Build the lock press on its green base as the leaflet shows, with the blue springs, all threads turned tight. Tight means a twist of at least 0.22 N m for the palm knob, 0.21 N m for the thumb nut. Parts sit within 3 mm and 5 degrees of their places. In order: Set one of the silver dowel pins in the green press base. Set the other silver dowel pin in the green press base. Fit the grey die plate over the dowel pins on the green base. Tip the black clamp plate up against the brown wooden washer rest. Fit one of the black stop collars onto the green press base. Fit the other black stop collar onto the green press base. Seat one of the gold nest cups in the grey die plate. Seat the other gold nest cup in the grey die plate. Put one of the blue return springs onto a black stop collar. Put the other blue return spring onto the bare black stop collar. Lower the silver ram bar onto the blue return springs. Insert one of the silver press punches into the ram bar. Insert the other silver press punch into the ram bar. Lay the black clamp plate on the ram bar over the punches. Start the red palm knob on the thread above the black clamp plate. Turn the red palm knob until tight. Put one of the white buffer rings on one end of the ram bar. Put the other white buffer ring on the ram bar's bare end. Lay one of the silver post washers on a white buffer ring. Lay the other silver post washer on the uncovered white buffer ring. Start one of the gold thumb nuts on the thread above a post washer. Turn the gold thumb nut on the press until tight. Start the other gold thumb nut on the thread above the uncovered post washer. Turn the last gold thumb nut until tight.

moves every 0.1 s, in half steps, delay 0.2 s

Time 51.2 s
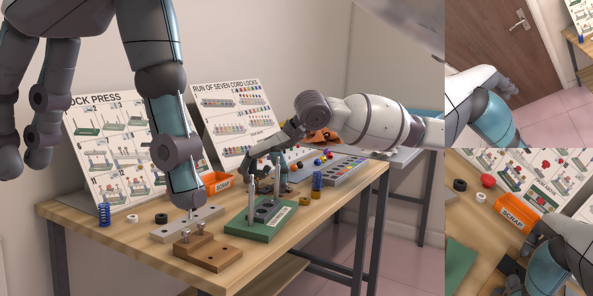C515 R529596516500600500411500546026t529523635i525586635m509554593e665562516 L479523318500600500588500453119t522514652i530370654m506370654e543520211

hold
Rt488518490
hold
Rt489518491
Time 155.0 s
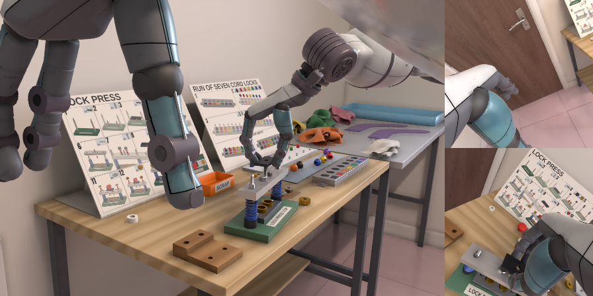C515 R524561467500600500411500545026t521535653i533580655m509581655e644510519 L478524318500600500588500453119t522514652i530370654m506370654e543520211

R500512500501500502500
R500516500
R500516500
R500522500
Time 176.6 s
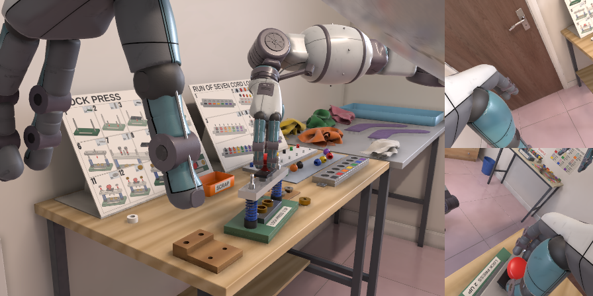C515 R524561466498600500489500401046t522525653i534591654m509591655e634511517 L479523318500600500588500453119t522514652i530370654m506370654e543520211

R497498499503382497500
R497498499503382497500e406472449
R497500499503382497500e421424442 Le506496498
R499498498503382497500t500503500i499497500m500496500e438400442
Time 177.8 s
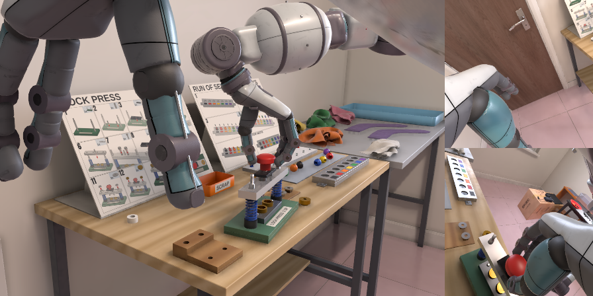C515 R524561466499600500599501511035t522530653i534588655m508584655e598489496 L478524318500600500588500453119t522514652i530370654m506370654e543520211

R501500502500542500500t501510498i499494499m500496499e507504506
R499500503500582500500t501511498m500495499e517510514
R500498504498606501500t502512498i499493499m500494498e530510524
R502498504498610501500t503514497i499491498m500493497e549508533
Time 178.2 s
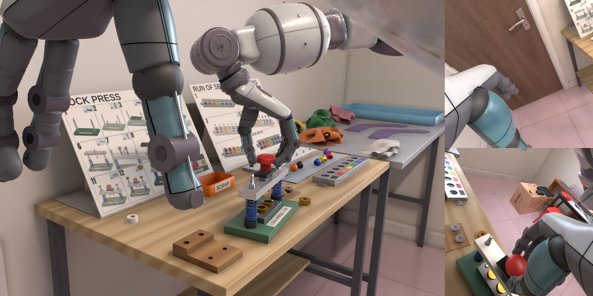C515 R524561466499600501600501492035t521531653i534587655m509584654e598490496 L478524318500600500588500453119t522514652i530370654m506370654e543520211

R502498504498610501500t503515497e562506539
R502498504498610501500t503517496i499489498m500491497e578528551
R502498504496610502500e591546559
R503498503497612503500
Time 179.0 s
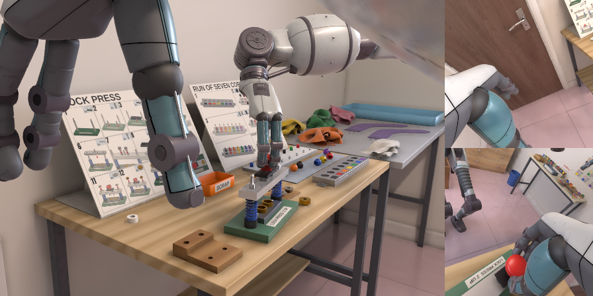C515 R524561467500600502494502400034t520531653i535586655m509583654e626497512 L478524318500600500588500453119t522514652i530370654m506370654e543520211

R504498498497594503500e586466507
R503498497497584503500t505517497i498491498
R503498497499576503500
R503498497499570503500
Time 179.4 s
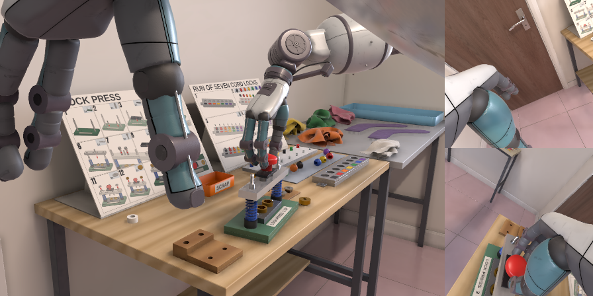C515 R524561467501600500426501432034t520530653i534586655m509583654e648491515 L479523318500600500588500453119t522514652i530370654m506370654e543520211

R502500495501564502500t504518496m500493498e527466491
R500500496501562502500e516488497
R499500494501562502500e509510505
R499500494501564502500e497524508
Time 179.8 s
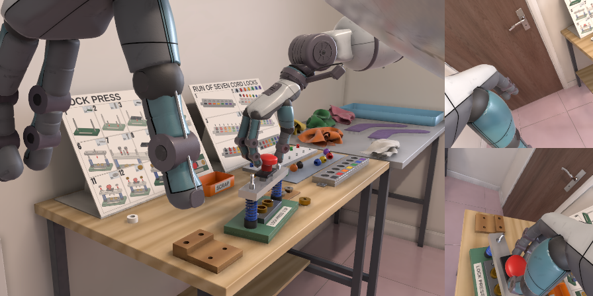C515 R524560467500600500405500468034t521530653i534586655m509583654e653485514 L479524318500600500588500453119t522514652i530370654m506370654e543520211

R499500492501566502500e487532510
R499500492501568502500e471538508
R497502493503578501500e447550508
R496502491503592501500t507518496e422560505
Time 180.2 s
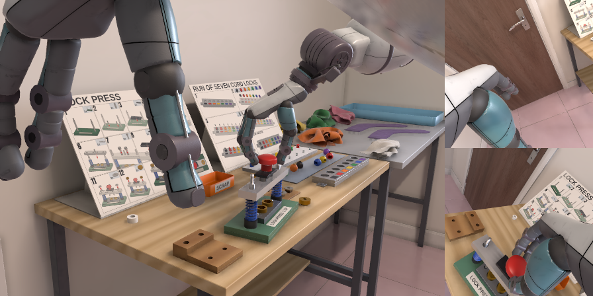C515 R524560467500600500401500513034t520530653i534586655m509583654e653489515 L479523318500600500588500453119t522514652i530370654m506370654e543520211

R496502491501602502500e399548493
R496502491501606502500t503517496m500492497e385510475
R493502490502608499500e379472460
R493502490504610498500e377462450
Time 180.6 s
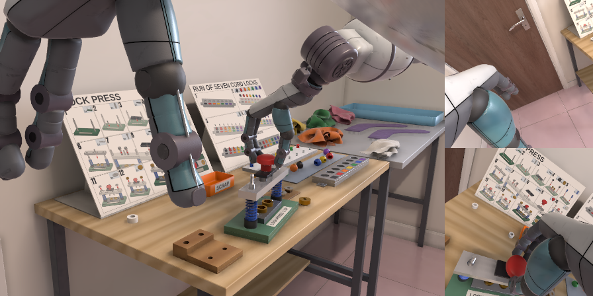C515 R525561467499600499430500571034t520530653i534586655m509583655e640499516 L479523318500600500588500453119t522514652i530370654m506370654e543520211

R494502492504610498500e381456440
R495502493504610498500e396440434
R496502495503610497500e410424427
R494502496501608497500t506516497m500489497e423436431
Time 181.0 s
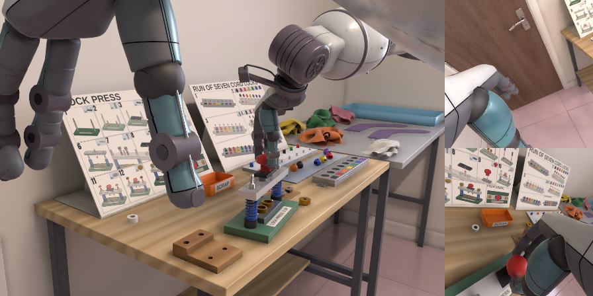C515 R524561466498600499499501600034t518531653i534586655m509585655e618493508 L479523318500600500588500453119t522514652i530370654m506370654e543520211

R495502498502584499500e446460449
R495502498502552499500e470476470
R497502499502530499500
R497502499500524500500
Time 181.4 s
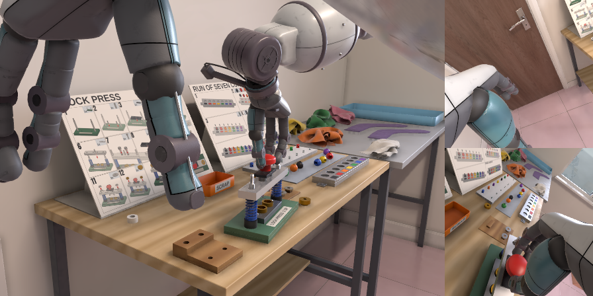C515 R524561466499600500561500579034t520532653i534587655m509584655e604481496 L479524318500600500588500453119t522514652i530370654m506370654e543520211

R497504499500524500500e487498490
R497504499499526498500e486476478
R497504497499526498500e485422444
R498504501500524500500e484390418
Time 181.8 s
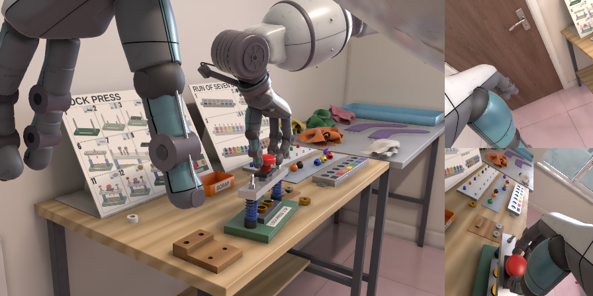C515 R524561465499600501574500567034t521531653i534587655m509584655e601480494 L479523318500600500588500453119t522514652i530370654m506370654e543520211

R499502503501524502500t502511498i499492499m500493498e486404421
R497502503t500503499i500498499m500498499
R497504503500496500500t499500500i500501500m500501500
R499506503499450498500t500499500e517534540
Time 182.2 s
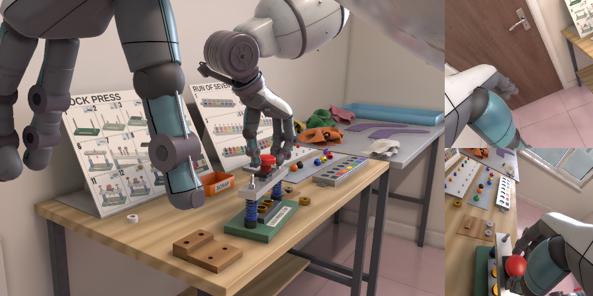C515 R524561465499600501585500553035t521531653i534587655m509584655e598461479 L479523317500600500588500453119t522514652i530370654m506370654e543520211

R498506501499408498500i500501500m500501500e541560576
R500506500500386500500t501499500i500501500m500501500e558566586
R499502498501382502500t500497500i500503500m500503500e571556580
R498500496501382502500t500495500i499504500m500506500e584564584
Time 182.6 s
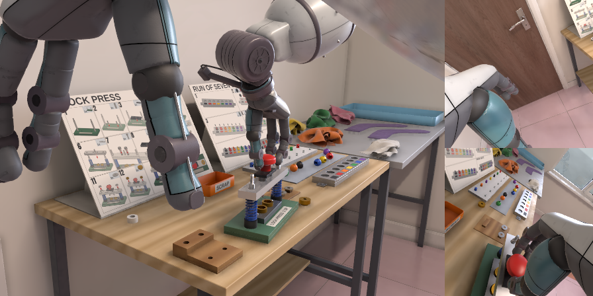C515 R524562466500600500555500583038t521529653i534589655m508586655e602467486 L478524318500600500588500453119t522514652i530370654m506370654e543520211

R499500494498382501500m501506499e595578585
R500502496498384501500t501498500i500500499m501504499e605600588
R502500499499388503500
R501498502499390503500
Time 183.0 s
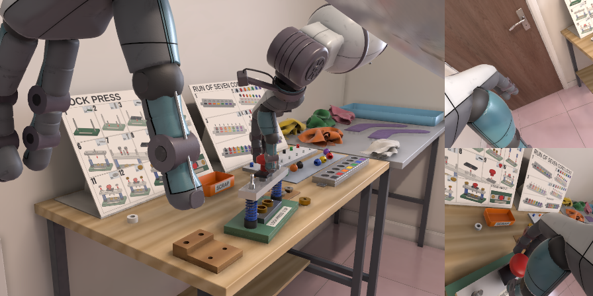C515 R524562465501600500476500597048t521525653i534593655m509593655e617480503 L478524318500600500588500453119t522514652i530370654m506370654e543520211

R502496499499392503500i500499500m500498500
R502498499498400501500e603548537
R501498502496410502500m500498500
R499498503496416502500e564530516
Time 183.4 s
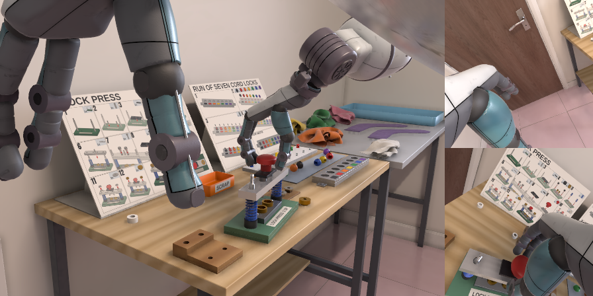C515 R524562465501600501411500546047t521524653i534591654m509593654e643496516 L479523318500600500588500453119t522514652i530370654m506370654e543520211

R499498503497420503500
R499496503497424503500
R501498502496426502500
R499498503497426499500e499536507
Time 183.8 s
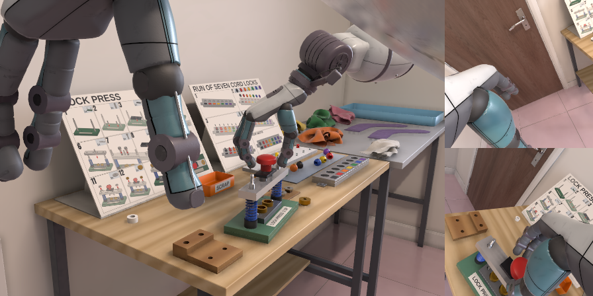C515 R524561465500600501400500497046t521524653i534591654m509592654e651501518 L478524318500600500588500453119t522514652i530370654m506370654e543520211

R498498501497426499500e482556508
R498498501498426501500
R499500503498422501500
R499498503499416498500
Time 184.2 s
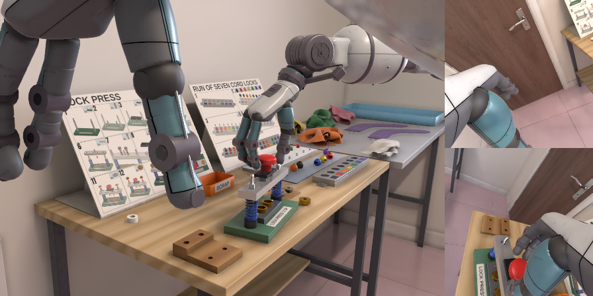C515 R524561465499600501415500448046t522524653i534591654m509592654e651508520 L479524318500600500588500453119t522514652i530370654m506370654e543520211

R498500501499410498500t499501500
R498498501499400498500e405522482
R498498501499390498500e391512473
R498498501501382497500e378502463
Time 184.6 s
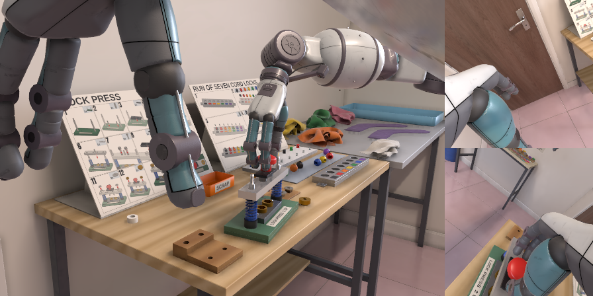C515 R524561466498600501459500409047t522524653i534591654m509592654e641516519 L479523318500600500588500453119t522514652i530370654m506370654e542521212

R498500501501382497500e382486457
R498498501503382497500
R498496501503382497500e403466450
R498498501503382497500e412430446
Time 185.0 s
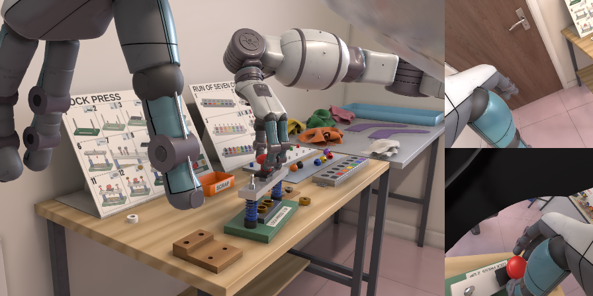C515 R524561466498600499538500408046t521525653i534591654m509592654e620517513 L478524318500600500588500453119t522514652i530370654m506370654e543520211

R498494501503382497500t500501500i500499500m500499500e433390444 Le501502502
R501496502504386498500t500505500i500496500m500495500e450382443
R499492503504392498500t500508500i500492500m500492500e466388447
R501498502504428498500t500510500i500501500m500490500e483430466
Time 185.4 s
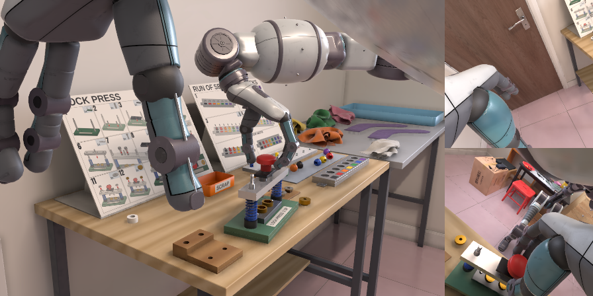C515 R524561467499600499594501466045t521525653i534590654m509591654e603505503 L478524318500600500588499453119t522514652i530370654m506370654e542521211

R501496502504468498500t500501500i499501500m500501500
Rt501507498i499497499m500498498
Rt501514496i499493499m499495497
R500500500500504500500t501515496i499493499m499493497
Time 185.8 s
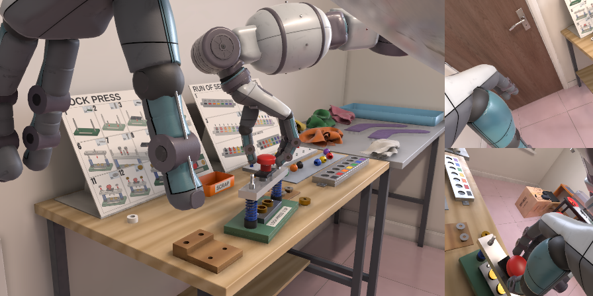C515 R524561467499600500600501508038t521529654i534589654m509587655e599490496 L479524318500600500588500453119t522514652i530370654m506370654e543520211

R500500500500540500500t502516496i499492498m500491497e506500504
R501500502500580500500t502513497i499493499m500492498
R501500502500604500500t502514497i499492499m500491498e532508523
R502500504498610501500t502516497
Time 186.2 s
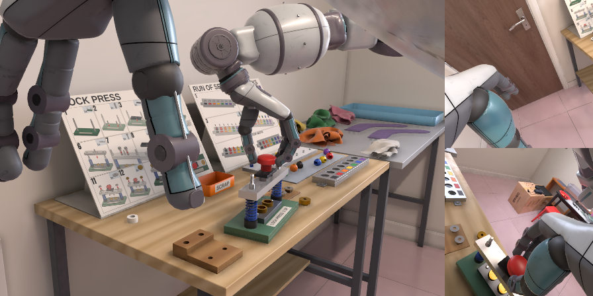C515 R524561467499600501599501490035t521532653i533586654m509587654e599490497 L478523318500600500588500453119t522514652i530370654m506370654e543520211

R501500502499610503500e565506540
R501500502499610503500e580524551
R501500502499610503500e592540557
R501502502497610503500
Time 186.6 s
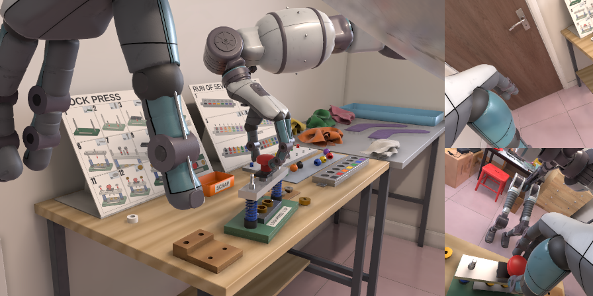C515 R524561467500600502565501424034t521531653i533586655m509586654e607492502 L478524318500600500588500453119t522514652i530370654m506370654e543520211

R503500501497610503500
R502500499497610503500
R502500499497608503500e609490527
R502500499499604503500
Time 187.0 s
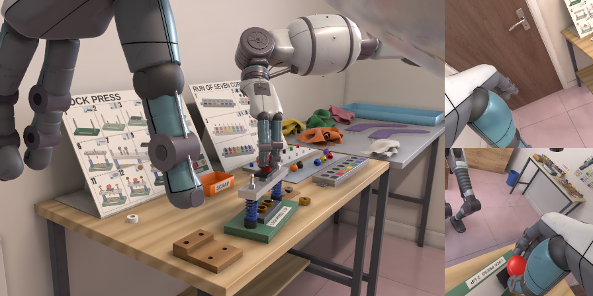C515 R524561467501600501493501400034t521531653i533586655m509586654e626497512 L479523318500600500588500453119t522514652i530370654m506370654e543520211

R501500497500594504500e583466506
R501500497500582504500
R501500497500574504500e551452491
R500500500499570503500
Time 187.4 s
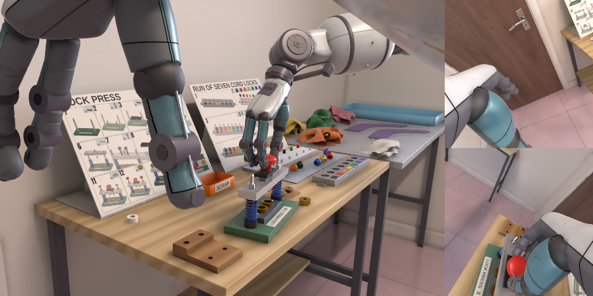C515 R524561467500600501430501428034t521531653i533586655m509586654e645493516 L479524318500600500588500453119t522514652i530370654m506370654e543520211

R501502497501566502500e524464490
R501502497501562502500e516490497
R499502498501560502500e509510505
R499502498501564502500e497524508
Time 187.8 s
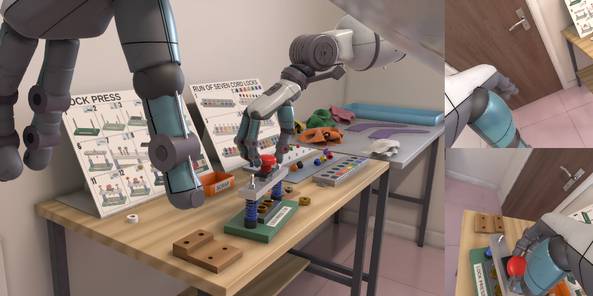C515 R524560466500600500405500469034t521531653i533586655m509586654e653484514 L479524318500600500588500453119t522514652i530370654m506370654e543520211

R498502496503566501500e483536512
R498502496503570501500e470542511
R498504496503580501500e450552510
R498504496503592501500e425550504
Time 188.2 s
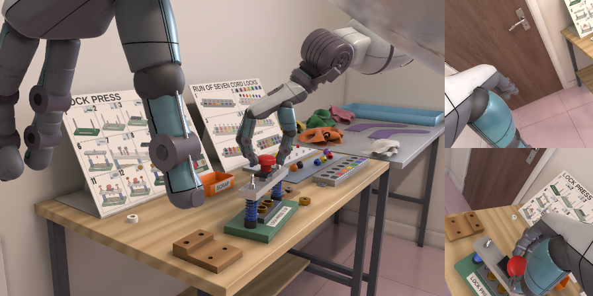C515 R524560466500600500401500514034t521531653i533586655m509586654e653488515 L479523318500600500588500453119t522514652i530370654m506370654e543520211

R498504496502600499500
R497504497502606499500
R498504496502610499500e382470459
R498504496504610498500e382458448
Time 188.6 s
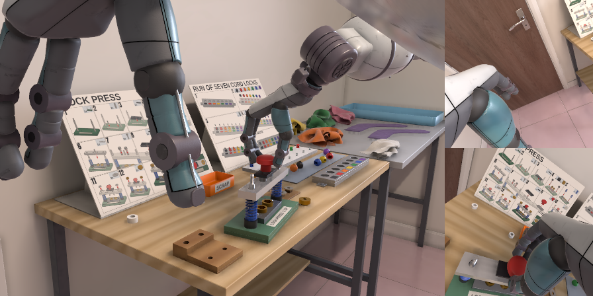C515 R524561466499600499438500578034t520531653i533586655m509586654e634495514 L479523318500600500588500453119t522514652i530370654m506370654e543520211

R498504496504610498500e384466443
R498504496503610497500e396464440
R498506496501610497500e411458438
R499506498501608497500e424446435
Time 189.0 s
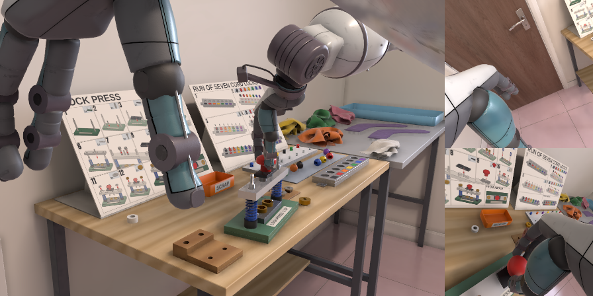C515 R524561466498600500501500600034t521532653i533586655m509587654e618490507 L479524318500600500588500453119t522514652i530370654m506370654e543520211

R499504498501590497500e444444441
R499504498501564497500e463464459
R499504498499546498500e475478472
R499506498498540496500e477438447
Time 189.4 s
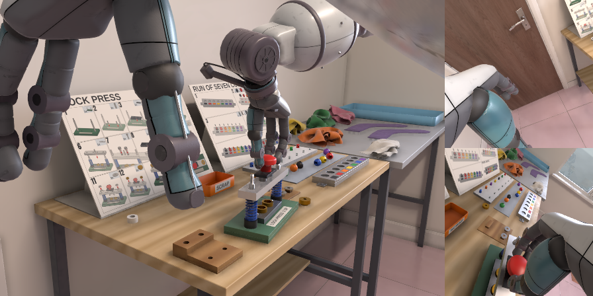C515 R524561466498600501564501577034t521532653i533586655m509587654e603480495 L478524318500600500588500453119t522514652i530370654m506370654e543520211

R499506498498540496500e474384403
R500504500500536500500t501510498i499495499m500495499e478386397
R501504502500522500500t500502500i500499500m500499500e487438438
R501504502499490498500t500499500i500501500m500501500e502492495
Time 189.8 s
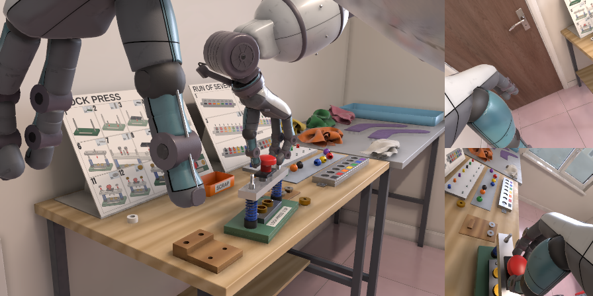C515 R524561466500600501583500555034t522532653i533586655m509586654e598466483 L479523318500600500588500453119t522514652i530370654m506370654e543520211

R500506500499440498500e523540553
R501508497499402498500t500499500i500501500m500501500e546580598
R501504497497384499500i500501500m500501500e562578600
R501502497498382501500t499496500i500504500m500504500e575566590
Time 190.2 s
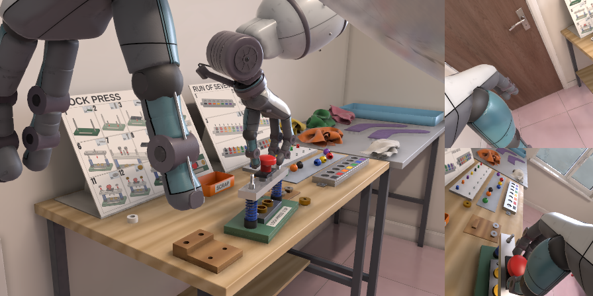C515 R524562466500600501571500571038t522529653i534588655m509588655e599461480 L478524318500600500588500453119t522514652i530370654m506370654e543520211

R499500494500382500500t499495500m500505500e583570586
R502500495500382500500i500502500e597582589
R504502498498382501500t500498500m500501500e612580583
R504502500498382501500i500499500m500499500
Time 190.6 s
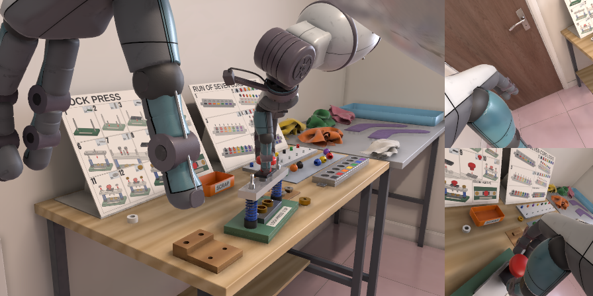C515 R523562465500600500496500600047t521525654i534592655m509593655e613476499 L479523318500600500588500453119t522514652i530370654m506370654e543520211

R504500498499386503500m500498500e621552555
R504498498499392503500
R503498501499400503500e601542533
R501498502496408502500t500501500
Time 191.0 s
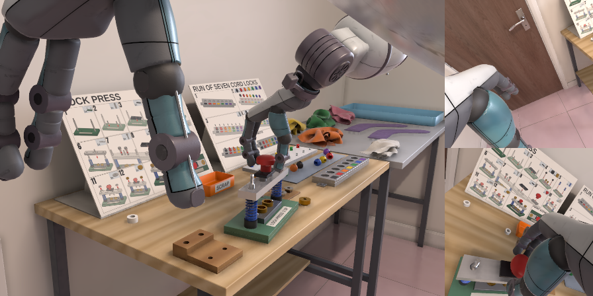C515 R524562465500600501425500566047t521524654i534591655m509592655e634489512 L479523318500600500588500453119t522514652i530370654m506370654e543520211

R501498502496414502500m500499500
R501498502496422502500e545532513
R500500504498426501500
R499498503498428501500
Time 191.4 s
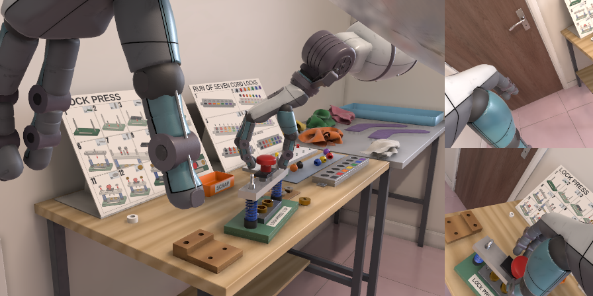C515 R524562465500600501400500509046t521525654i534591655m509591655e650497517 L479523318500600500588500453119t522514652i530370654m506370654e543520211

R499498503498428501500
R499498503498428501500
R499498503498428501500
R500500500498424501500
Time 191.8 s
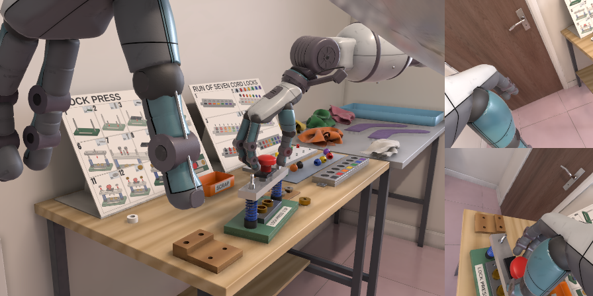C515 R524562466500600501408500460046t521525654i534591655m509591655e653502519 L479524318500600500588500453119t522514652i530370654m506370654e543520211

R500500500497418499500e444526496
R498500501499410498500
R496498502499400498500e406516484
R496500502499392498500
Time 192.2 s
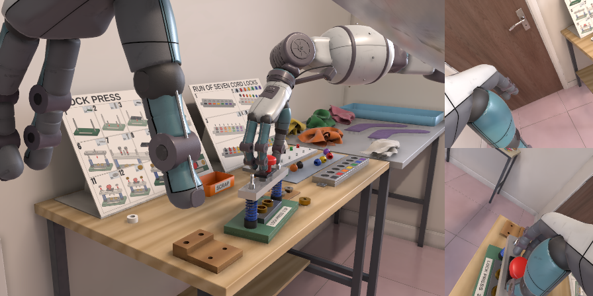C515 R525562466499600500443500418046t521525654i534591655m509591655e646509519 L479523318500600500588500453119t522514652i530370654m506370654e543520211

R496498502499386498500e386510468
R497498499502382499500e381502460
R497496499502382499500e384494454
R497498499503382497500e396490451
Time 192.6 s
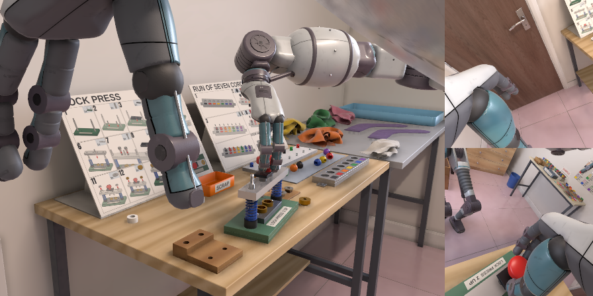C515 R524562467498600500515500401046t522525654i534591655m509591655e627512515 L478523318500600500588500453119t522514652i530370654m506370654e542520211

R497496499503382497500e408458448 Le505494496
R498500496503382497500t500502500i500497500m500498500e425416443 Le502502499
R499498498503382497500t500506500i500494500m500494500e443396442
R500494500503388497500t500509500i500491500m500491500e463402448
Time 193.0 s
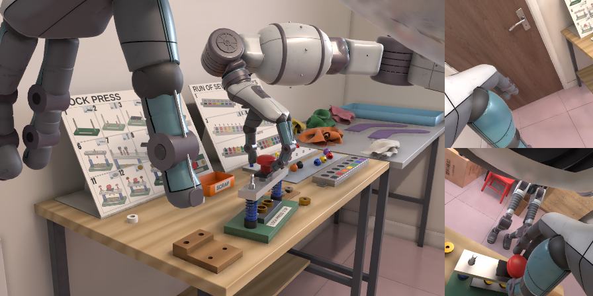C515 R524562466498600499583501444045t521525654i534591655m509591655e607509506 L478524318500600500588500453119t522514652i530370654m506370654e543519211

R500496500503428497500t500505500i500499500m500494500
R500498500502470499500t500503499i500497499m500499499
Rt500510497i499493498m500497498
Rt501516496i499490498m500494497
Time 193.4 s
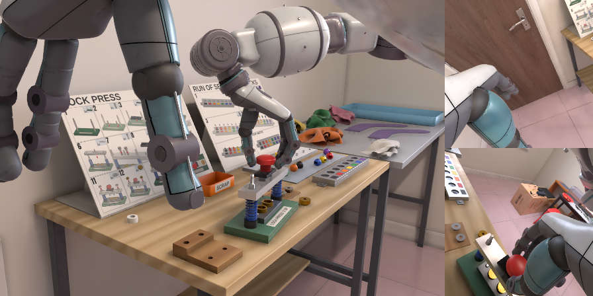C515 R524562466500600500600500503037t522529654i534588655m509585655e598492497 L479524318500600500588500453119t522514652i530370654m506370654e543520211

R500498500502506499500t501516496e501492497
R500496500500542500500t502517496i499490498m500493498e508494503
R501496502500582500500t502517496
R502496504498606501500t502517496m500492497e538508527
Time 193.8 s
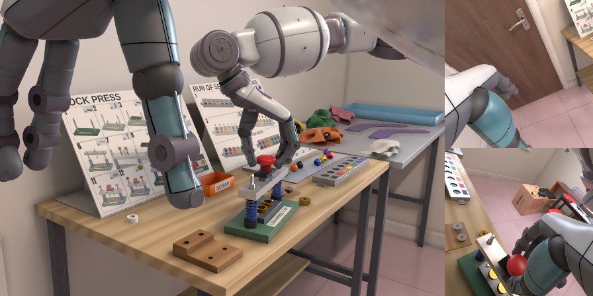C515 R524562466499600501600501500035t521530653i534586655m509585654e598492497 L478524318500600500588500453119t522514652i530370654m506370654e543520211

R502496504498610501500
R501496502499610503500e569502540
R501496502499610503500e587518550
R503494501497610503500
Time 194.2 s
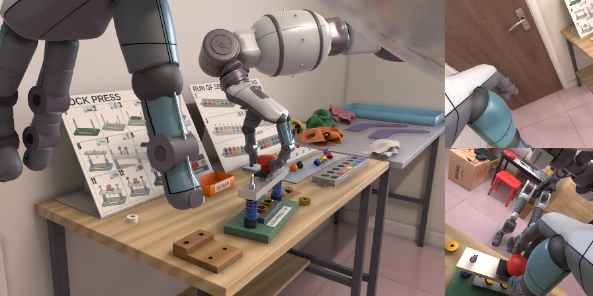C515 R524562467500600501575501433035t521530653i535586655m509585654e605493501 L478524318500600500588500453119t522514652i530370654m506370654e543520211

R503496501496610502500e606540555
R503496501497610503500
R503494501497608503500
R504494500497604503500t504517496e611484525
